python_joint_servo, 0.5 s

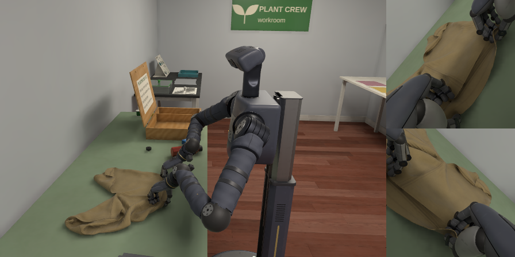R joints 50 42 -91 129 9 -83 86, 408 -95 815, 6 1 -100, 99 9 6, 0, tips 16 46 121, 21 59 125, 4 56 124, -13 55 122, -28 56 109. L joints 32 47 -65 126 21 -63 44, 421 98 815, 4 -2 -100, -86 51 -5, 33, tips 16 -28 122, 21 -74 125, 4 -77 124, -12 -77 122, -28 -79 109. Torso joints 696. Base. Camera 263 1288 1588, 2 -94 -33, -100 -3 2
right.servo_j([0.873, 0.728, -1.582, 2.245, 0.165, -1.452, 1.503])
right.gripper.move(0.000)
right.move_thumb(0.016, 0.046, 0.121)
right.move_index(0.021, 0.059, 0.125)
right.move_middle(0.004, 0.056, 0.124)
right.move_ring(-0.013, 0.055, 0.122)
right.move_little(-0.028, 0.056, 0.109)
left.servo_j([0.556, 0.814, -1.135, 2.192, 0.374, -1.102, 0.763])
left.gripper.move(0.033)
left.move_thumb(0.016, -0.028, 0.122)
left.move_index(0.021, -0.074, 0.125)
left.move_middle(0.004, -0.077, 0.124)
left.move_ring(-0.012, -0.077, 0.122)
left.move_little(-0.028, -0.079, 0.109)
torso.move(0.696)
base.move(0.000, 0.000, 0.000)

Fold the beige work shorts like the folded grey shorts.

right.servo_j([0.873, 0.728, -1.582, 2.243, 0.166, -1.452, 1.503])
right.move_thumb(0.018, 0.057, 0.116)
right.move_index(0.020, 0.048, 0.121)
right.move_middle(0.004, 0.054, 0.123)
right.move_ring(-0.012, 0.055, 0.121)
left.servo_j([0.555, 0.815, -1.136, 2.190, 0.374, -1.101, 0.762])
left.gripper.move(0.004)
left.move_thumb(0.017, -0.045, 0.119)
left.move_index(0.021, -0.058, 0.123)
left.move_middle(0.004, -0.064, 0.124)
left.move_ring(-0.012, -0.065, 0.122)
left.move_little(-0.028, -0.067, 0.109)
